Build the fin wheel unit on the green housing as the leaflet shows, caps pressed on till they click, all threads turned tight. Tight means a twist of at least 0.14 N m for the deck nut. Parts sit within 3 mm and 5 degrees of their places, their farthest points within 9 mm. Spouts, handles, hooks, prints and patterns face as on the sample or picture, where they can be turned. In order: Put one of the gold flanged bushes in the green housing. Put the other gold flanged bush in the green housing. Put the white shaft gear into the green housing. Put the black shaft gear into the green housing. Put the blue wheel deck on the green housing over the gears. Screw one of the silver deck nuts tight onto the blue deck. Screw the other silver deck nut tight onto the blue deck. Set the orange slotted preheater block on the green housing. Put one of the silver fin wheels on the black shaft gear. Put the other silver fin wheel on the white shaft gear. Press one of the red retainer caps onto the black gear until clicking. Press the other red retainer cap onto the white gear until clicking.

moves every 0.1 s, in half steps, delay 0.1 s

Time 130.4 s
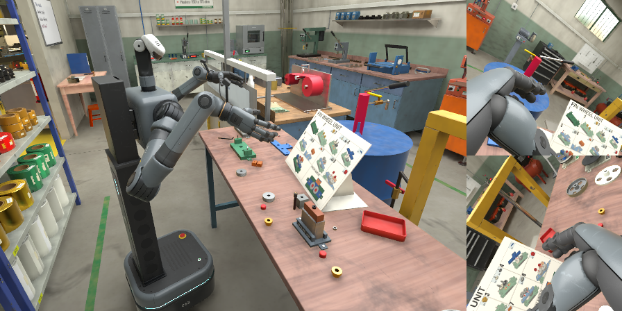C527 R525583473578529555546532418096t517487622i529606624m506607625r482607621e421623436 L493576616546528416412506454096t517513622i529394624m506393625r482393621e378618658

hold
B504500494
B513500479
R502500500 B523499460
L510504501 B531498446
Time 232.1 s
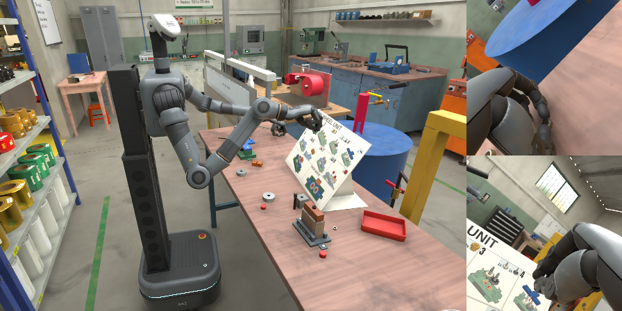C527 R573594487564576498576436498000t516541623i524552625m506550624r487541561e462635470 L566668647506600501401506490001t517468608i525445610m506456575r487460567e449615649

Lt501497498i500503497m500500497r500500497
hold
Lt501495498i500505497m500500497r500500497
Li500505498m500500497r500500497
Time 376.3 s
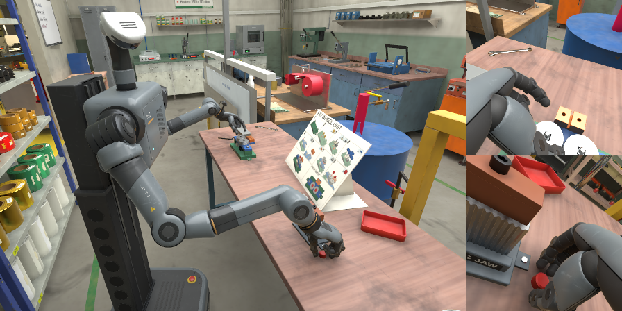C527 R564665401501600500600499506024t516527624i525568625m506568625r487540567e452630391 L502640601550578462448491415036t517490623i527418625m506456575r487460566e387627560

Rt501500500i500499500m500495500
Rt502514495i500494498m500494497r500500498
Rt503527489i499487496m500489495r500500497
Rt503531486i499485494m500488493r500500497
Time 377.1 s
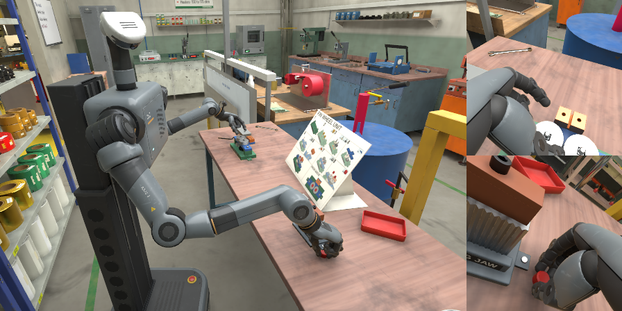C527 R564665401501600500600499506012t517534623i525563624m506562624r487540562e452630391 L502640601550578462448491415036t517490623i527418625m506456575r487460566e387627560

R500496500t504527489i499484495m500486494r500500497
R500484500t503526489i499485495m500487494
R500468500t503525490r500501498
R500446502t503524491i499486495m500488495
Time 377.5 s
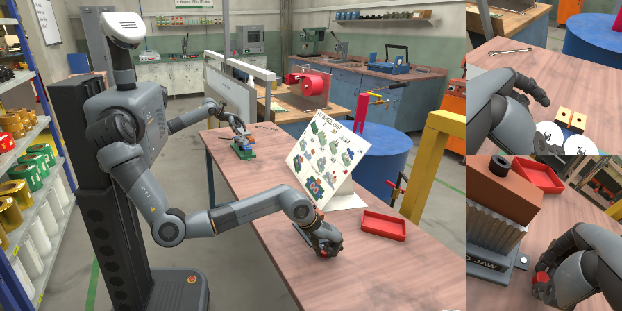C527 R564663401501600500600499506012t516534623i525563625m506562624r487540559e452629391 L503640601550578462448491415036t517490623i527418625m506456575r487460566e387627560

R502426502t503523491
R502412506500502500500t503522491i499487495m500489495r500501499
R501404508500504500500t503522492
R505402514500506500500i499488496r500501499
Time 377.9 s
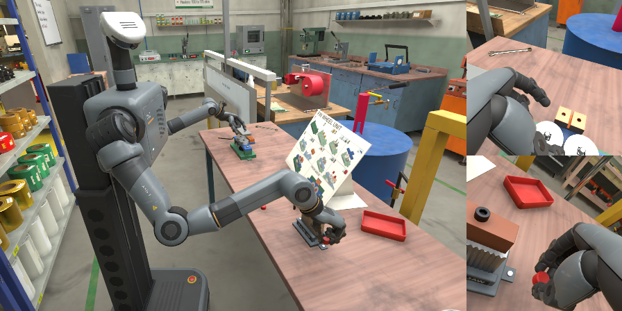C527 R564648402501600500600499505012t516534623i525563625m506562624r487542558e455627390 L502640601550578462448491415036t517490623i527418625m506456575r487460566e387627560

R507404520500506502500t503523491i499487496r500501499
R510414531500508502500
R512428537500512502500
R510454535498512500500
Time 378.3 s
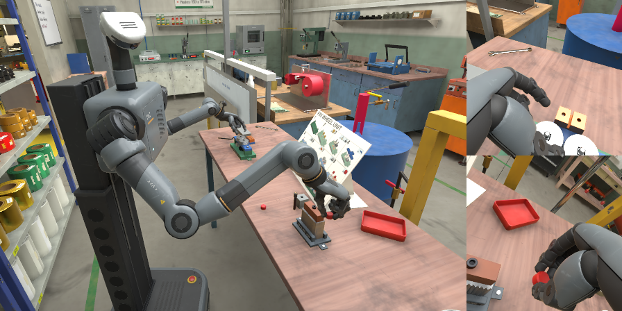C527 R566628406501600500600499500012t516534623i525563625m506562624r486543556e463622392 L502640601550578462448492415036t517490623i527418625m506456575r487460566e387627560

R508474527500510500500
R503490514500506500500
hold
hold
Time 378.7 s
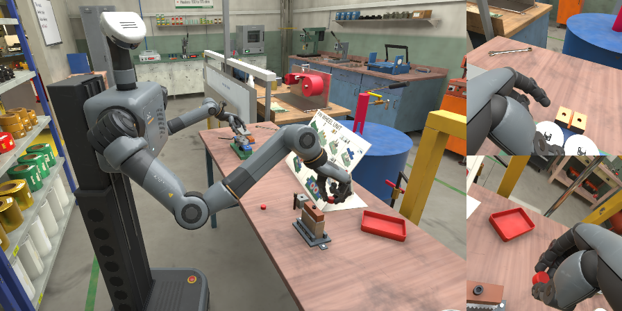C527 R567621412500600500600500493012t516534623i525563625m506562624r486543556e468619395 L502640601550578462448491415036t517490623i527418625m506456575r487460566e387627560

hold
R502500502 L498500502
B500500504
L500500500 B499500512
B497500523
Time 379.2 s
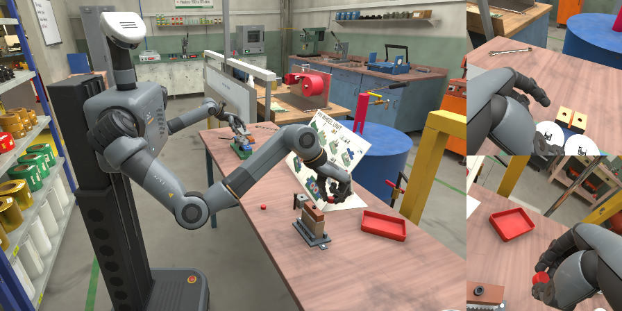C527 R568621412500600499600500493012t516534623i525563625m506562624r486543556e468619396 L502640601550578462448491415036t517490623i527418625m506456575r487460566e387627560

L498500502 B496500534
R498498504 L496500504 B495500541
B494500548
B493500554
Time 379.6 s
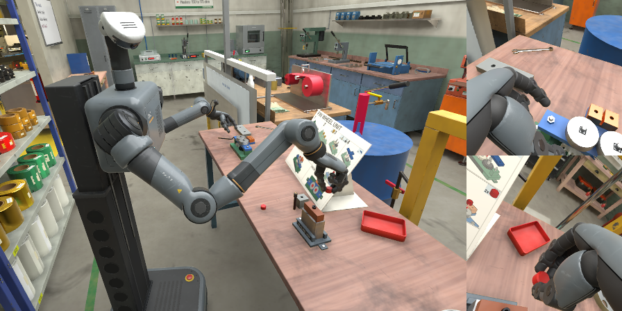C527 R570621429500600500600500503012t516534623i525563625m506562624r486543556e473619402 L487640611553578467457491410036t517490623i527418625m506456575r487460566e377627558

L498498500 B493500560
R500498502 B493500566
L498500500 B492499572
B491499577
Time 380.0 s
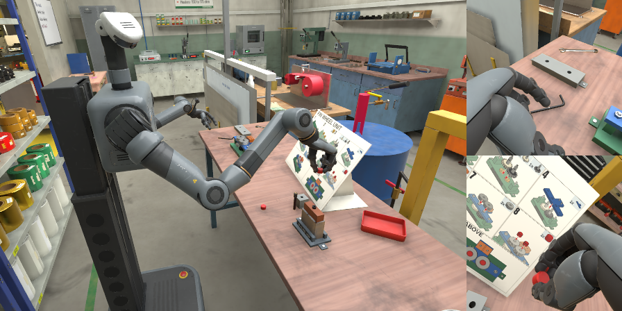C527 R571621461500600500598500521012t516534623i525563625m506562624r486543556e480618417 L456640624558578477474491404036t517490623i527418625m506456575r487460566e357627553

B491499578
L498498500 B491499579
B491499580
B491499580
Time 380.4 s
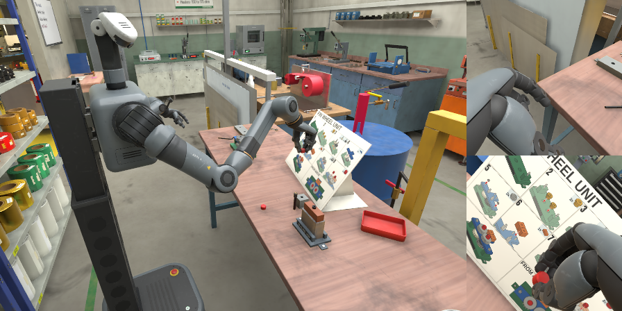C527 R564621502501600500590500543012t516534623i525563625m506562624r486543556e486618438 L413640634562578492497491400036t517490623i527418625m506456575r487460566e334627540

B492499578
B492499576
B492499573
B492499567
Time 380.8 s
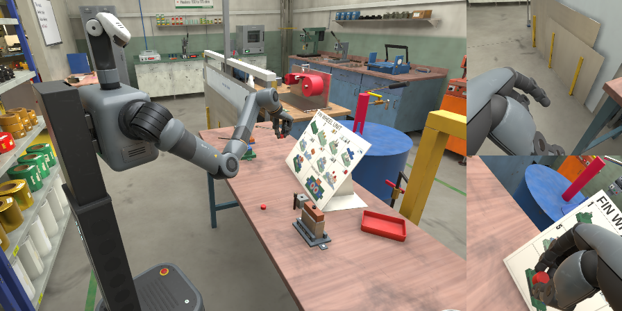C527 R547621540501600500577500563012t516534623i525563625m506562624r486543556e486618460 L369640633562578506521491403036t517490623i527418625m506456575r487460566e314627523

B493499561
B494499554
R502500498 B496499548
L502500500 B497499539
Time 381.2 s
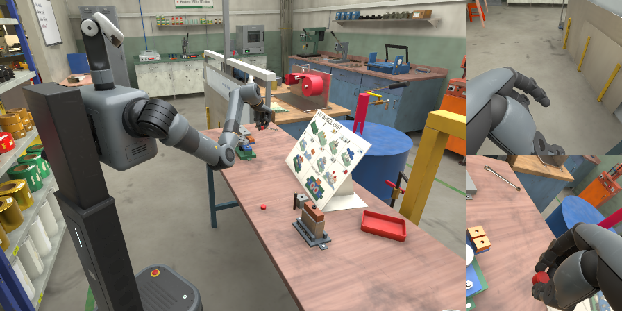C527 R527621567501600500564500577012t516534623i525563625m506562624r486543556e483618476 L335640624560578518539491408036t517490623i527418625m506456575r487460566e302627506

R502502498 L504500500 B497499532
B497499523
B499499513
R502498496 L502500500
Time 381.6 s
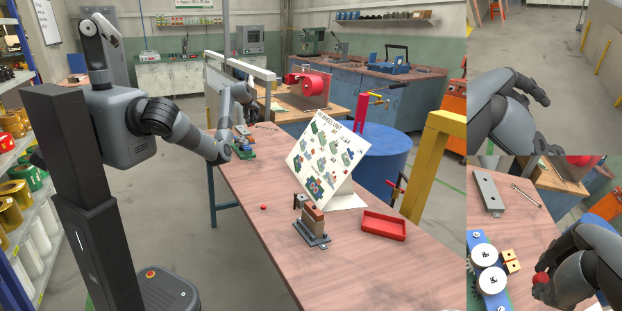C527 R515621579501600500556500583012t516534623i525563625m506562624r486543556e480619484 L319640617558578524548491413036t517490623i527418625m506456575r487460566e297627497

L504500502
R504502500
hold
hold
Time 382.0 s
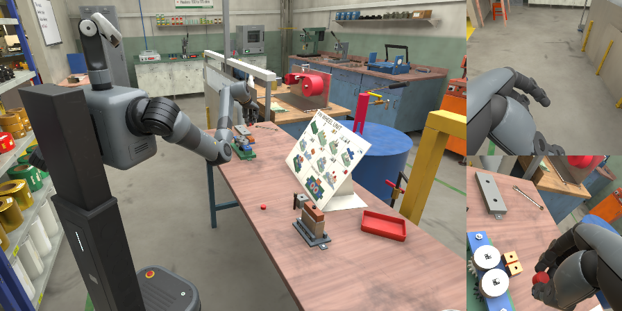C527 R515621580501600500556500583012t516534623i525563625m506562624r486543556e480619485 L318640617557578524548491413036t517490623i527418625m506456575r487460566e297627496

hold
hold
hold
hold
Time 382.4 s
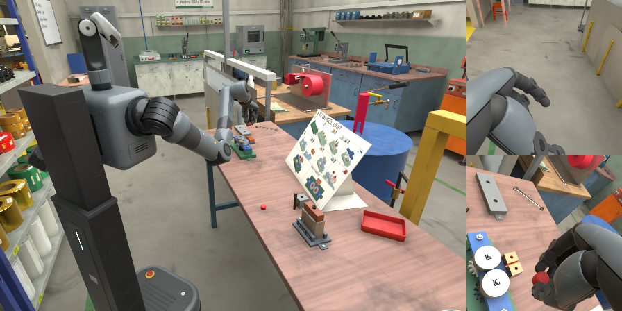C527 R515621580501600500556500583012t516534623i525563625m506562624r486543556e480619485 L318640617558578524548491413036t517490623i527418625m506456575r487460566e297627496

hold
R492502505508504497500t503522492i499486495 B500500500
R483508511519510491500
R479520513525512488500
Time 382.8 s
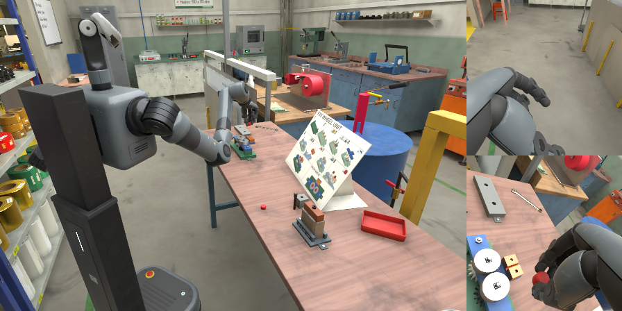C527 R514621581503600504557495582012t516534623i525563625m506562624r486543556e479619484 L318640617557578524548491413036t517490623i527418625m506456575r487460566e297627496

R477530514527512488500
R479546515518510493500
R483556513506508500500
R491556511489506507500
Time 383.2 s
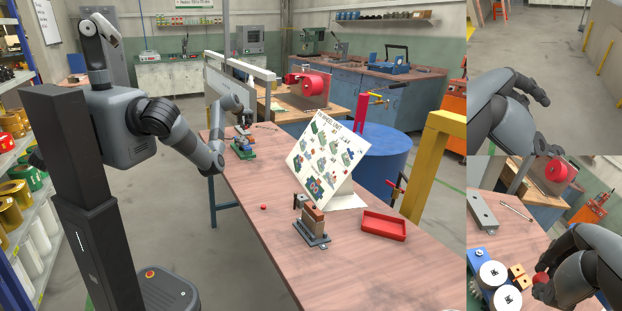C527 R509629584510598519563479575012t516534623i525563624m506562624r486543556e473627478 L318640617558578524548491413036t517490623i527418625m506456575r487460566e297627496

R495548510477504512500
R498536506475502514500
R500524502479502511500
R502512500488500505500
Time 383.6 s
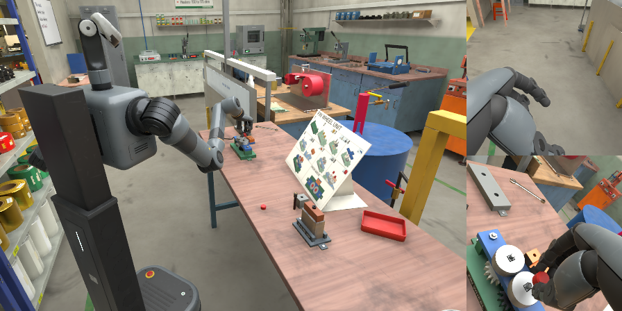C527 R508639586502600504566496575012t516534623i525563624m506562624r486543556e472625483 L318640617557578524548491413036t517490623i527418625m506456575r487460566e297627496

R500502500496500502500
hold
R500498500
R500500500
R498504502502500500500
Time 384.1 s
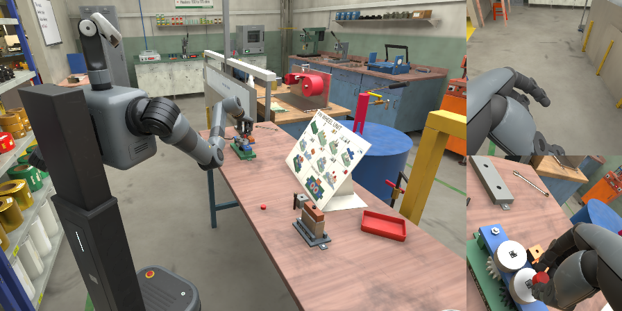C527 R508640586500600500566500575012t516534623i525563624m506562624r486543556e472624485 L318640617557578524548491413036t517490623i527418625m506456575r487460566e297627496

R496508504504500500500
R496510502504500500500
R498510500
R500510500
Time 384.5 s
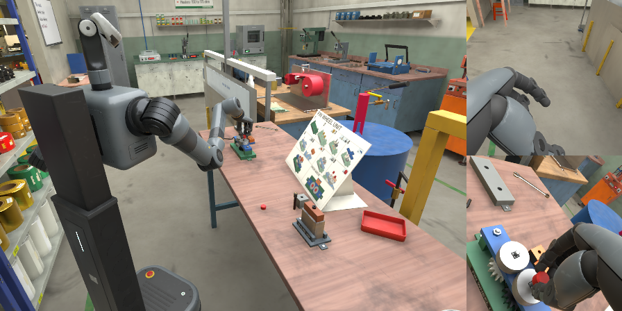C527 R508641586500600502567498575012t516534623i525563624m506562624r486543556e471625484 L318640617557578524548491413036t517490623i527418625m506456575r487460566e297627496

R500510500
R500512500
R500512500
R502508500
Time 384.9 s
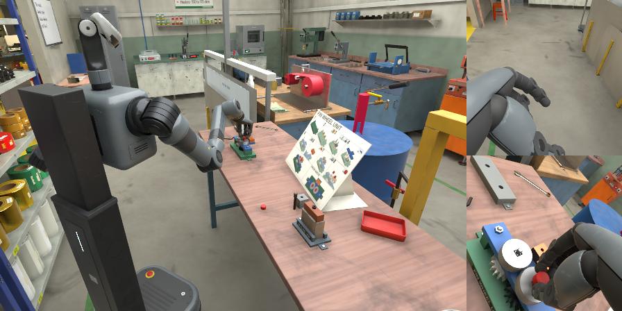C527 R508643586500600503567498575012t516534623i525562624m506562624r486543556e471625484 L318640617557578524548491413036t517490623i527418625m506456575r487460566e297627496

hold
hold
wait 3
R500502498
hold
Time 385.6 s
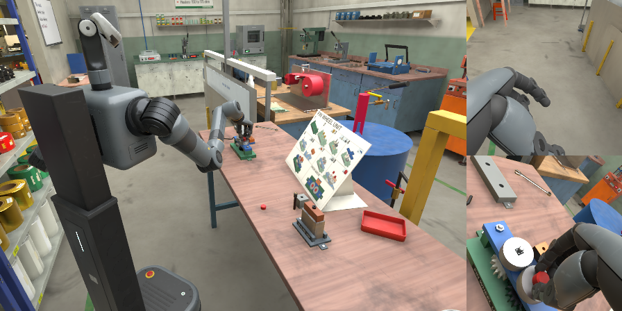C527 R508644586500600503566498575012t516534623i525562624m506562624r486543556e471625484 L318640617558578524548491413036t517490623i527418625m506456575r487460566e297627496

hold
Rt503517494i499489496m500492496
Rt501506498i500496499m500497499
R500502500t500499500i500501500m500501500
Ri500501500
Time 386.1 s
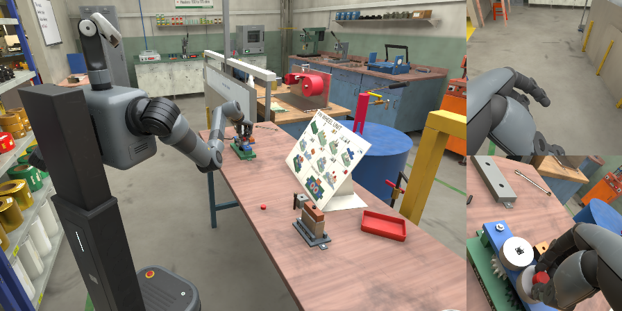C527 R508644586500600503566498575013t516533623i525563624m506562624r486543556e471626483 L318640617558578524548491413036t517490623i527418625m506456575r487460566e297627496

Rt500499500i500502500m500502500
Rt500498500i500502500m500502500
Rt500497500i500503500m500503500
Rm500503500
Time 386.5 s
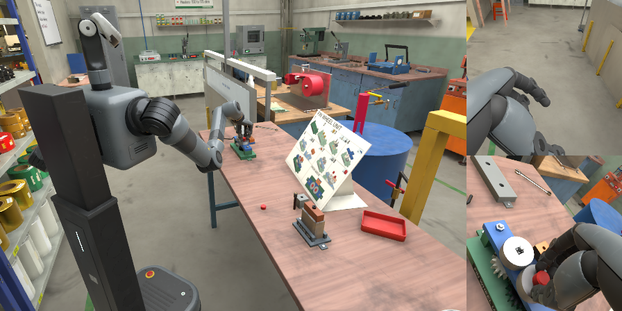C527 R508645586500600503567498575018t516531623i525566625m506564624r486543556e471626483 L318640617558578524548491413036t517490623i527418625m506456575r487460566e297627496

R500498500i500501500m500501500
R500490500t500498500i500499500
R500482500t500498500m500499500r500500501
R500476500r500499505
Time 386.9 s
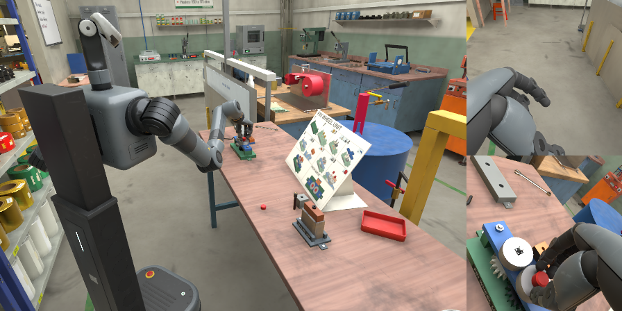C527 R508643586500600503567498575022t516528623i525567625m506566624r486543556e471625484 L318640617557578524548491413036t517490623i527418625m506456575r487460566e297627496

R500478500m500500501r500497506
R500488500r500498507
R500496500m500501500r500499505
Rt501500500r500500504
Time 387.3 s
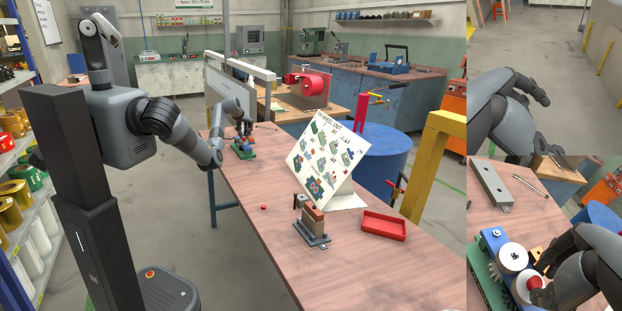C527 R508640586500600503567498575022t516527623i525566625m506566625r487540563e471625485 L318640617558578524548491413036t517490623i527418625m506456575r487460566e297627496

hold
Rt500502500i500497500m500497500
R500500500498500500500t500504500i500495500m500495500
R500500502496500500500t500504500i500495500
Rt500504500i500495500m500495500
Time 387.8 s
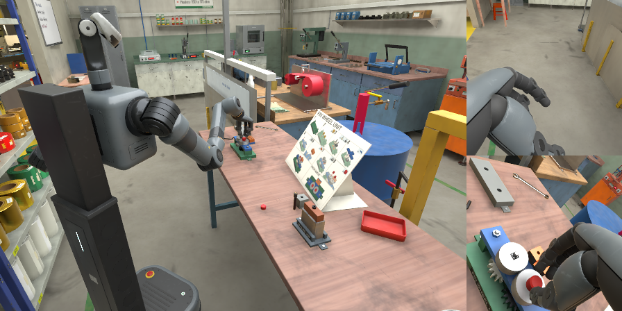C527 R508640586500600502567498575018t517529623i525564625m506564624r487540566e471624485 L318640617557578524548491413036t517490623i527418625m506456575r487460566e297627496

Rt500504500i500495500m500495500
Rt500504500i500495500m500495500
Rt500504500i499495500m500495500
Rt500504500i499494500m500495500
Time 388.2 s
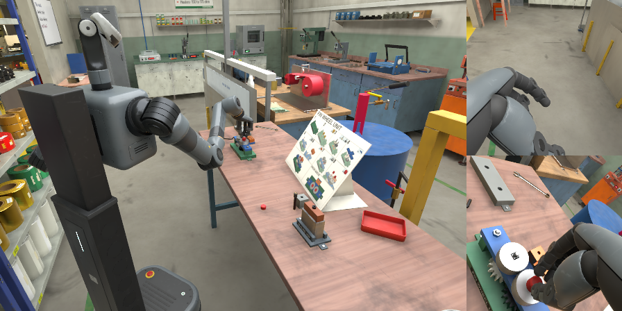C527 R508640586500600501566499575007t517534623i524558625m506558625r487540566e471624486 L318640617557578524548491413036t517490623i527418625m506456575r487460566e297627496

R500502500t500504500m500495500
R500508500t500504500
R500518500t500504500m500498500
R500522500t500501500i500498500
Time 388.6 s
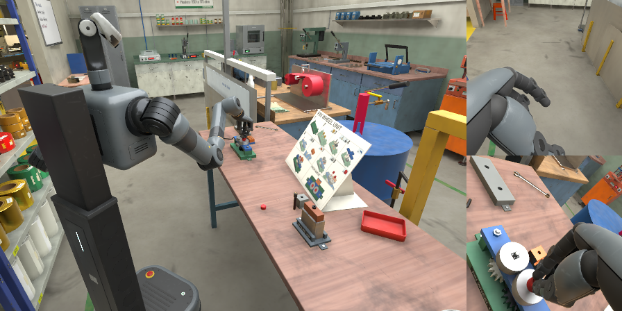C527 R508641586500600501567499575000t517538624i524552625m506552625r487540566e471624485 L318640617557578524548491413036t517490623i527418625m506456575r487460566e297627496

R500530498498500500500t501510497i500495498m500495498r500500499
R500538498t501504498i500498499m500498499r500500497
R500544498t502517493i499493496m500493496
R500544496t503519492i499489496m500492496r500500497
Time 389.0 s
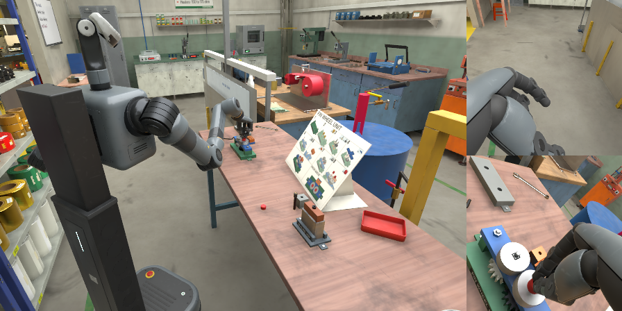C527 R508641587502600503566497575000t516540623i524550624m506549623r487540565e471624485 L318640616558578525548492413036t517490623i527418625m506456575r487460566e297627496

Rt502515495i499492498m500496498r500500497
Rt501509497i500495498m500499500r500501498
Rt501506499i500497499m500500501r500501500
Rr500500501
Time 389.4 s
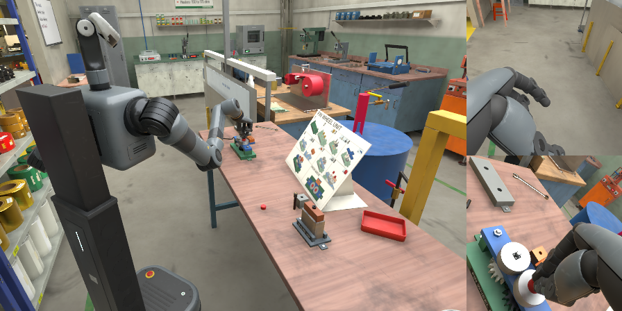C527 R507642587502600503566496575000t516540623i524549624m506547623r487541561e471624485 L317640616558578525548492413036t517490623i527418625m506456575r487460566e297627496

Rr500500502
R502544496
R502546496r500500501
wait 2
R502524496t501504498i500499499m500503500
R502506496t501495500i501509502m500511502r500499502
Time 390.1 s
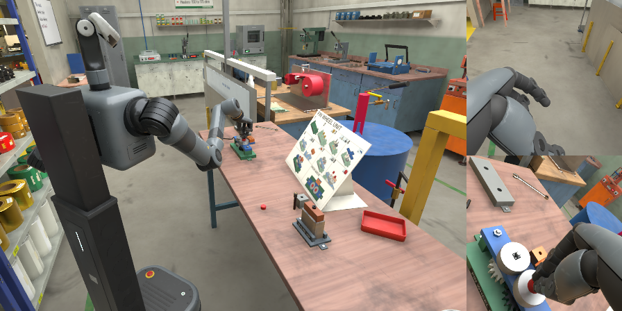C527 R507641587502600503566496575000t516540624i524549625m506548623r487541563e471624485 L317640616558578525548492413036t517490623i527418625m506456575r487460566e297627496

R502496496t501486500i502517501m500518502r500499503
R500490496t501484500i502520500m500519501
R500492498i502520499m500514500
hold
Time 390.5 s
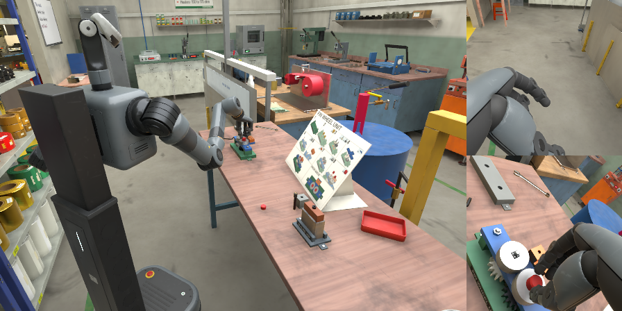C527 R508640586501600501566499575023t517526624i525565625m506567625r487540566e471624485 L318640617557578524548491413036t517490623i527418625m506456575r487460566e297627496

Ri500504500
R500502500
R500504500
R500506500
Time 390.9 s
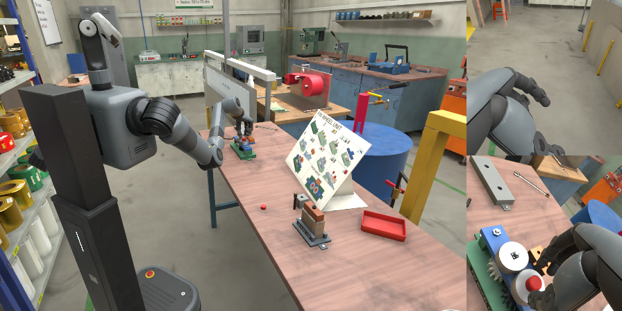C527 R508640586501600500567499575032t517523623i526571625m506571625r487540566e471624486 L318640617557578524548491413036t517490623i527418625m506456575r487460566e297627496

R500510500
R500512500
R500512500
R500512498
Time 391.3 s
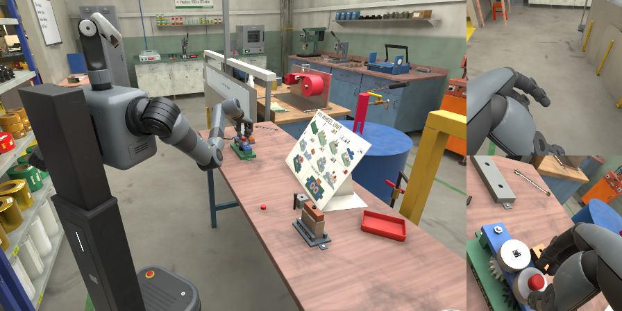C527 R508642586501600500567499575032t517522623i526571625m506571625r487540566e471624485 L318640617557578524548491413036t517490623i527418625m506456575r487460566e297627496

R500512498
R500508500
R500504500
hold
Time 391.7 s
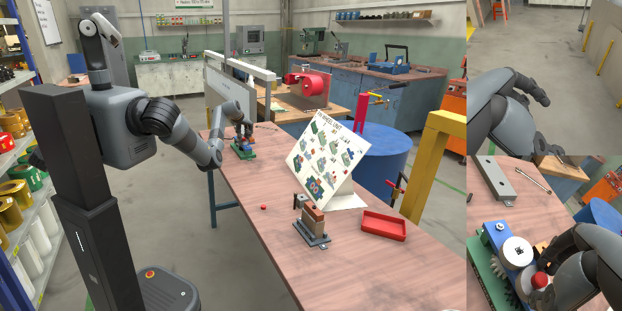C527 R508644586501600500567499575032t517522623i526571625m506571625r487540566e471625485 L318640617557578524548491413036t517490623i527418625m506456575r487460566e297627496

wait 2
Rt500506500i499494500m500494500
Rt500511500i499489500m500489500
Rt501510498i500496499m500496499
Rt500500501i500498500m500499500
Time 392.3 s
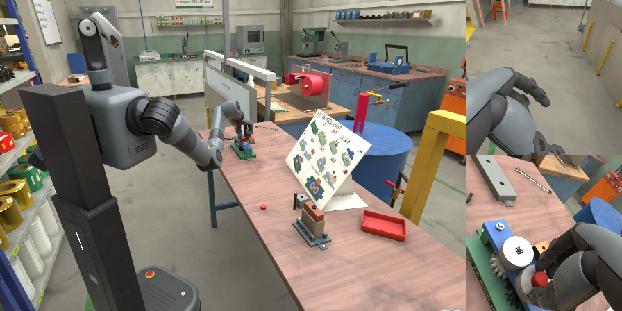C527 R508644586501600501567499575018t517530623i525565625m506564625r487540566e471625485 L318640617557578524548491413036t517490623i527418625m506456575r487460566e297627496

Rt500497500m500497500
Rt501511497i499492498m500493498r500500499
Rt502524492i499487496m500488495r500500497
Rt503525490i499486495m500489494
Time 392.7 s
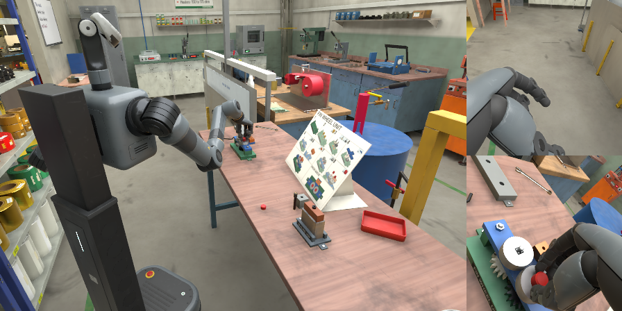C527 R508644586501600500567499575014t517532623i525563624m506561624r487540566e471625485 L318640617557578524548491413036t517490623i527418625m506456575r487460566e297627496

Rt503523491r500500497
Rt503524490i499485495m500488495r500500497
Rr500500497
Rr500500497
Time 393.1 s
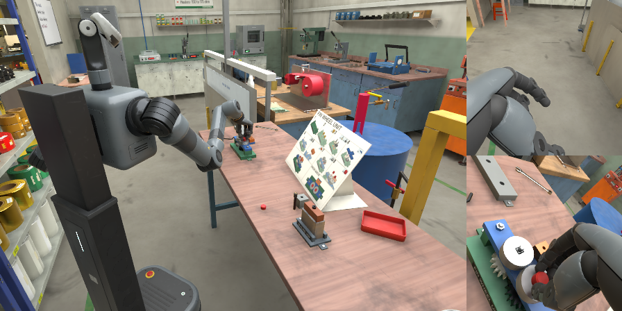C527 R508644586501600500566499575012t517533622i525563624m506561624r487540562e471625484 L318640617557578524548491413036t517490623i527418625m506456575r487460566e297627496

Rt503523491r500500497
R500496500t503521492i499486496m500489496
R500490500i499487496m500490496r500501498
R500488500t503520493
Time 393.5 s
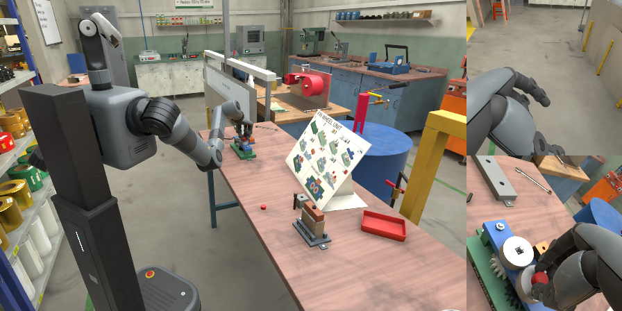C527 R508644586501600500567499575012t517533623i525563625m506561624r487540558e471625485 L318640617557578524548491413036t517490623i527418625m506456575r487460566e297627496

Rr500501499
Rt502519493m500491495r500501499
Rt502518494i499489496m500492496r500501499
Rt502516494r500502499
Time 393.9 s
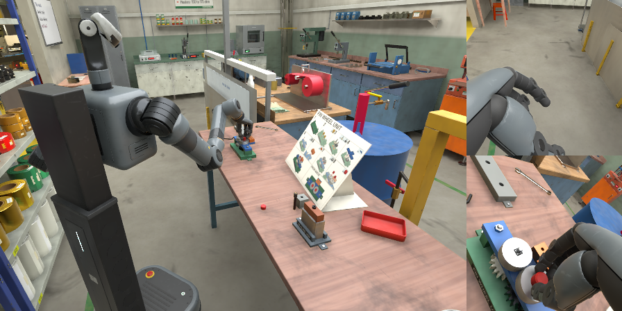C527 R508643586501600500567499575012t517533623i525563625m506561624r487542557e471625485 L318640617557578524548491413036t517490623i527418625m506456575r487460566e297627496

Rt502516495i499490497m500493497
R500500498
R500506498t502518493i499489496m500492496
R498506498
R498502500
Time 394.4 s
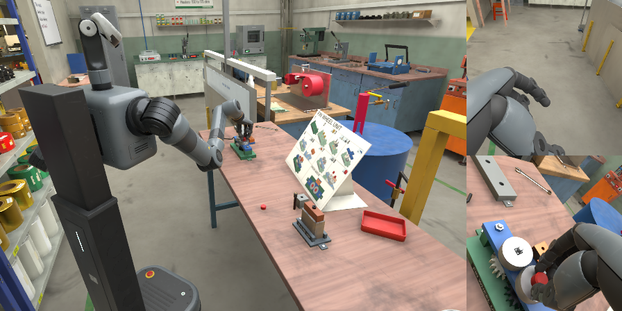C527 R508644586501600501567499575013t517532623i525562625m506561624r486543556e471625485 L318640617557578524548491413036t517490623i527418625m506456575r487460566e297627496

Rt502521493i499488496m500491496
Rt503523491i499486495m500489495
Rt503525490
Rt501513496i499493498m500494498
Rt500499500i500500501m500499500
Ri500501500m500501500
Rt500498500i500501500m500502500
Ri500502499m500502499
Rt500498500
Rm500502500
